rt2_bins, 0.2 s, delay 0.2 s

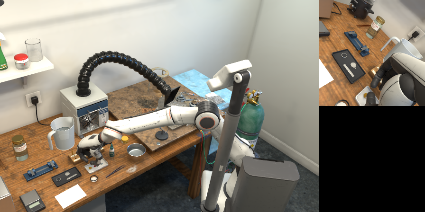R 71 762 53, -1 0 -100, 36 93 0, 2, tips 24 49 155, 25 84 157, 9 62 106, -14 57 94, -31 56 84. Camera -1019 374 1222, 82 5 -58, 11 -99 7

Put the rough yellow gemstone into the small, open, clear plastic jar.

0 133 129 114 128 128 128 251 128 128 128 128 128 128 128 128 128 128 128 128 128 128 128
